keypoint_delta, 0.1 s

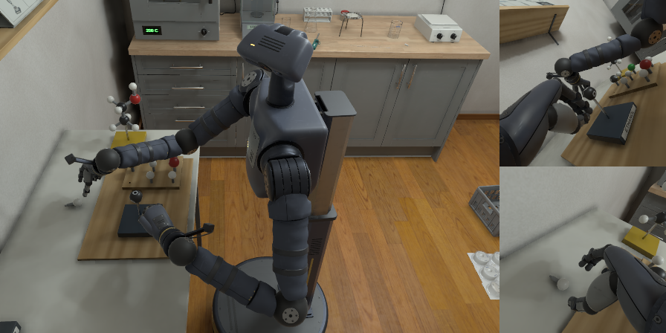R -537 951 972, -40 90 -17, -39 0 92, 59, tips 15 10 124, 24 83 125, 6 84 125, -10 40 66, -21 39 59. L -258 900 785, -41 75 53, 46 67 -59, 0, tips 15 -43 123, 24 -50 125, 6 -51 125, -10 -41 60, -22 -40 54. Base. Camera 1038, 2 65 76, 100 -4 0

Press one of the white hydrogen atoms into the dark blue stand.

R490531478469500528493487535t500500500i500501500r499500500l500500499 L500500500500500500500500500t499499500i499502499m500502500r500500499l500500499 B500500500
